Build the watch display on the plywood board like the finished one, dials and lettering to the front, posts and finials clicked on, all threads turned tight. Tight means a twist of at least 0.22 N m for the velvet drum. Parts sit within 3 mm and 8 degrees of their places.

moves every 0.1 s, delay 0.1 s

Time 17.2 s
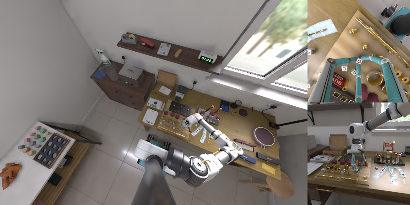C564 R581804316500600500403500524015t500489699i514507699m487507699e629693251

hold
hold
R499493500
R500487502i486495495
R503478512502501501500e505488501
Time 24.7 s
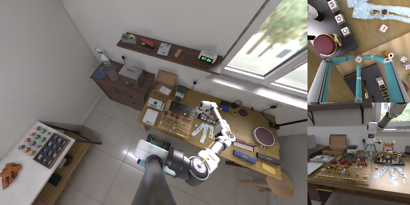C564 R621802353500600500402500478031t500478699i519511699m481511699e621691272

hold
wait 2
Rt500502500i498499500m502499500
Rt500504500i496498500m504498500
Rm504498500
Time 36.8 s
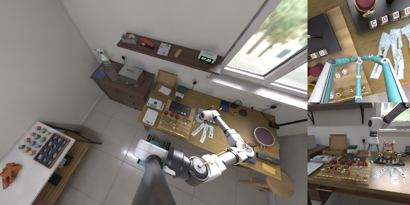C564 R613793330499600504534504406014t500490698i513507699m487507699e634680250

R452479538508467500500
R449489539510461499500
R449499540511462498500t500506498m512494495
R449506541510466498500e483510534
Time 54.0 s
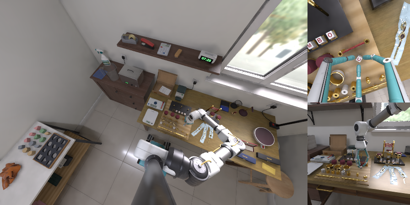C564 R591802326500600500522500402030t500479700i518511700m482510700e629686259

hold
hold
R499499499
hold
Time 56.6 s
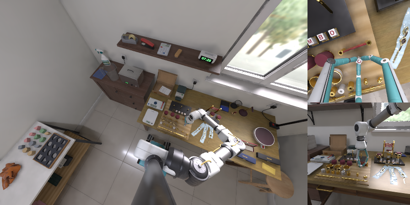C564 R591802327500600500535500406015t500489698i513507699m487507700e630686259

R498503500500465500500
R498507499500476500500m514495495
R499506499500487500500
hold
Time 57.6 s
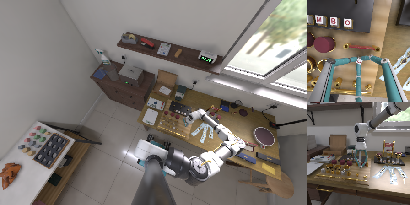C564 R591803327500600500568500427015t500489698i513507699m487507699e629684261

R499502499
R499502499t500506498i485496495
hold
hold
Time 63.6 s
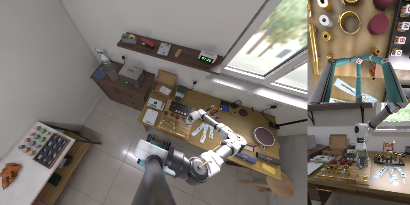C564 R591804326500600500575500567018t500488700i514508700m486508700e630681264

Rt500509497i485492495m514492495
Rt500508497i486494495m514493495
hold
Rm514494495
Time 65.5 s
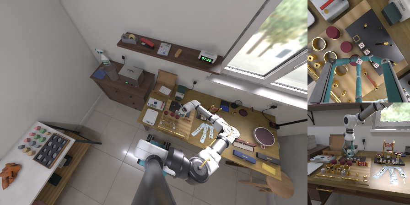C564 R570788355495599515600506495014t500489699i513507699m487507699e623681277

R468519539505528507500
R478523526503517505500
R488518513502508502500
hold
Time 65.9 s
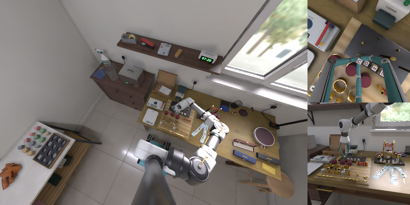C564 R560795368493597522593514465014t500489699i513507699m487507699e614688285

hold
R499499499501500500500t500505498i485496495m515496495
hold
hold
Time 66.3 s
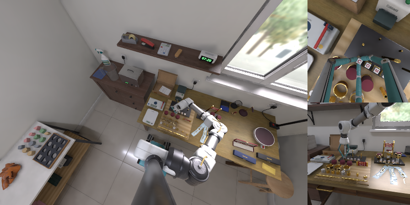C564 R559796368493597523592515464014t500489699i513508699m487507699e612690286

R499500499
R498502499
R498504499
R498505499
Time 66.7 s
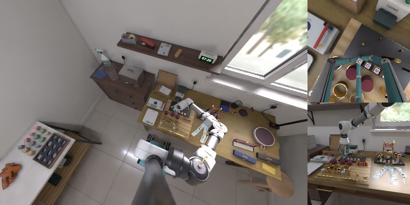C564 R559797368493597523592515464014t500489698i513508699m487507699e612690286

R499504499
R499502498
R499501497499501499500
R499500497498501499500
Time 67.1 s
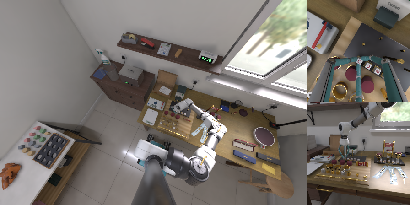C564 R559798368493597523592515464014t500489698i513508699m487507699e612691286

R499500499495500498500
R499500502492500496500t500504500i484496495
R497501504489500495500
R496501505487500494500
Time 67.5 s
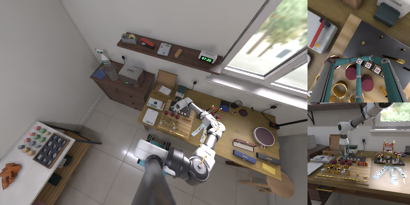C564 R559799368496599517592510463015t500489699i513508699m487507699e610691288

R497501505487500494500
R497501504489500495500
R498500502492500497500
R498500501496500498500
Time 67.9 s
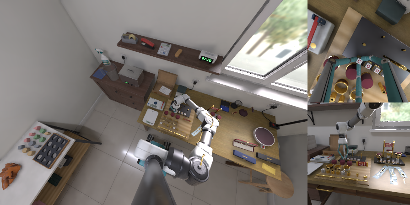C564 R559800368502600502592499462015t500489700i513508699m487507699e601691296

hold
hold
R499499499
hold
Rt500503498i488497496m512497496
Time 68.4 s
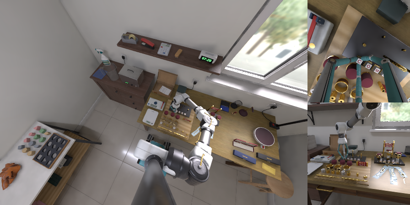C564 R559800368503600500592497462015t500489700i513508699m487507699e599691298

Rt500501500i496499499m504499499
Rt500499500i501500500m499500500
Rt500499500i501501500m499501500
Rt500498500i501501500m499501500
Rt500497500i502502500m498501500
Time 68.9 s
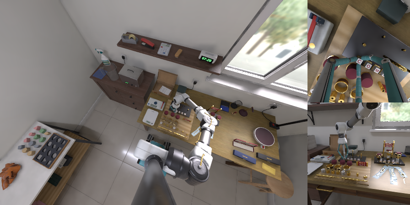C564 R559800368503600500592497462018t500488699i515508700m485508700e599691298

Rt500493500i505503500m495503500
Rt500493500i504502500m496503500
Ri501501500m498501500
Ri499499500m501500500
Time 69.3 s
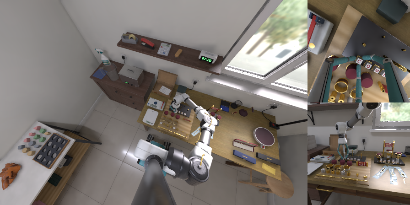C564 R559800368503600500592497462029t500481699i519511700m481511700e599691298

hold
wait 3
R499490499t500496500i504502500m496502500
R499482496500499500500
R501475483500496500500
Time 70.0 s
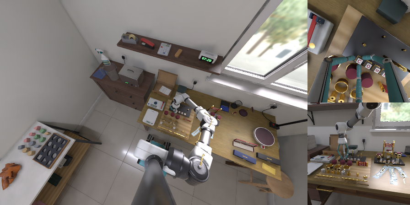C564 R559800368503600500592497462030t500479699i518510700m482511700e599690298

R503474467500490500500t500499500
R505479449499481501500
R506486438499473501500
R506494432499470502500
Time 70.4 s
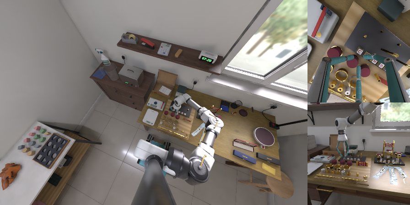C564 R560792359503600501596497472037t500475700i522512700m478513700e608686293

R506500431499472501500
R506505430499476501500
R505507431499479501500e528493462
R505507431499481501500
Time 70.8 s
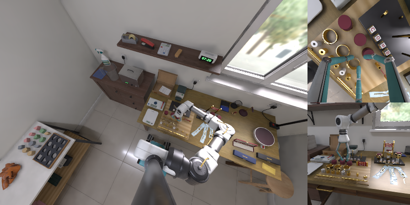C564 R562791337501600501600499505037t500475700i522512700m478513700e620683280

R506508433499482501500
R504512445499486500500
R503514460499490500500
R500511478499494500500
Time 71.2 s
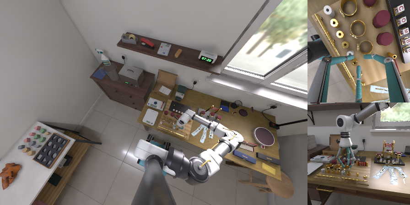C564 R564795315500600501597500526037t500475700i522512700m478513700e628681268

hold
hold
hold
R499499500
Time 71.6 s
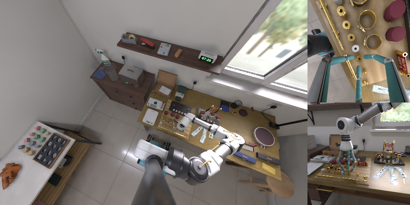C564 R564798309500600500595500531037t500475700i522512700m478513700e629682265

hold
hold
R499499500
R500499500
hold
R500499500
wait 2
R500505500
R500512500
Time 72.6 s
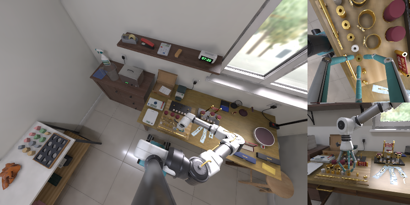C564 R565798310500600500595500531037t500475700i522512700m478513700e629682265

R500516500
R499515500
R499510499
R499505499
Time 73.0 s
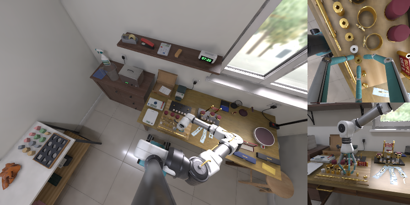C564 R565802310500600500595500531037t500475700i522512700m478513700e628684266

hold
hold
hold
Rt500505500i495497500m505497500
hold
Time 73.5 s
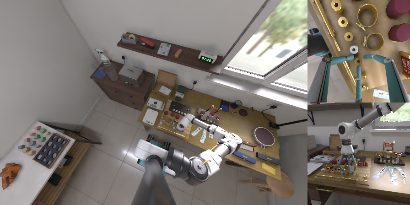C564 R565804310500600500595500531037t500475700i522512700m478513700e627685266

Rt500505500i495497500
Rt500505500i495497500m505497500
Rt500505500i495497500m505497500
Rt500505500i495497500
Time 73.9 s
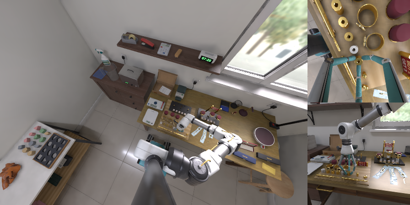C564 R565804310500600500595500531023t500482700i515508700m484509700e627685266

Rt500505498i493496497m507496497
Rt500513495i483490493m517490493
Rt500520491i473485487m527485487
Rt500521492i472485487m528484487
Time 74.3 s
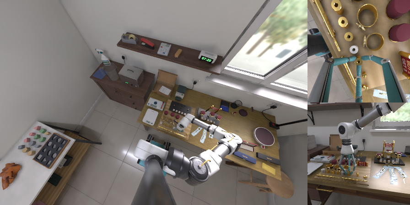C564 R565804310500600500595500531020t500484699i514507700m485509700e627685266

Ri472485487m528483487
Rt500518494
hold
Ri472486487
hold
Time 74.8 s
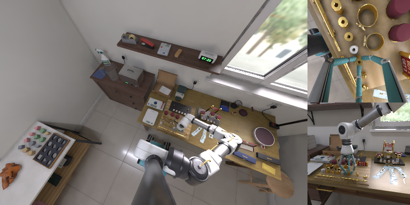C564 R565804310500600500595500531018t500486698i514507699m486509699e627685266

hold
R498492503
R498484509
R497471522
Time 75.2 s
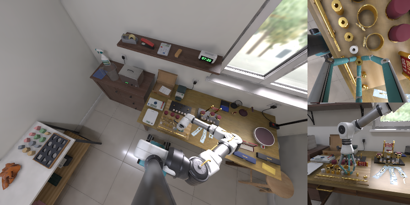C564 R565803310500600500595500531018t500486698i513507699m486509699e627685266

R497464536i471487487m527482487
R495465550
R495472560
R494481566e480493538
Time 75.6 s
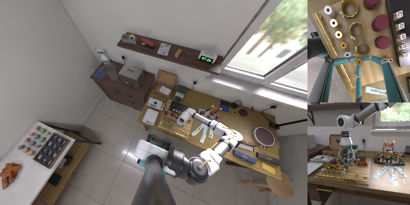C564 R564792323500600500595500531018t500486698i513508699m485508699e627681271

R494487568
R494491569
R494492569
R494492570501500499500
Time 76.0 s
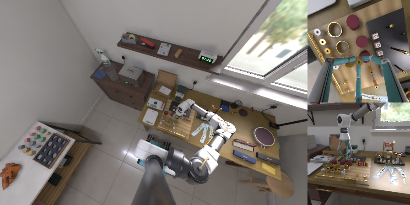C564 R563788346500600499595500531018t500485698i513508699m485508700e619679284

R494492570m528484486
R494492570
R494494567
R495501554
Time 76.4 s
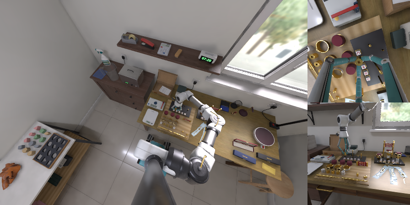C564 R562786370501600499595500531018t500486698i513508699m485509699e606680297

R496507538
R498508520
hold
hold
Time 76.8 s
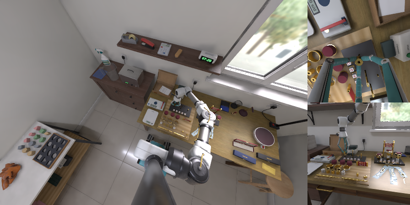C564 R561788382501600499595500531018t500486698i513508699m485509699e594683305

hold
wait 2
R499499499
hold
hold
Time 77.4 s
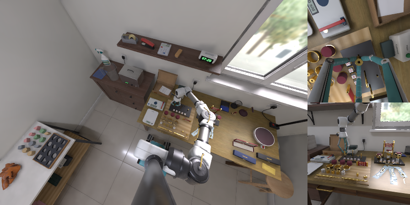C564 R561788383501600500595499531018t500486698i513508699m485509699e593683306

R498500499500500499500
R497502499
R497504499500500498500t500517494i471487487m529484486
R497504499
R498504499
